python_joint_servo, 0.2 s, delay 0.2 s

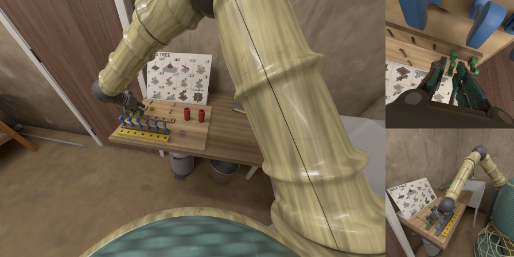R joints 137 -14 50 93 -80 -57 111, 737 257 69, 62 -16 -77, 24 97 -1, 24. Torso joints 464. Base. Camera 132 -4 477, 72 -4 -69, -6 -100 0
arm.servo_j([2.389, -0.248, 0.876, 1.631, -1.402, -0.996, 1.939])
arm.gripper.move(0.024)
torso.move(0.464)
base.move(0.000, 0.000, 0.000)

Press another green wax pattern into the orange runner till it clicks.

arm.servo_j([2.385, -0.245, 0.878, 1.626, -1.395, -0.998, 1.928])
arm.gripper.move(0.000)
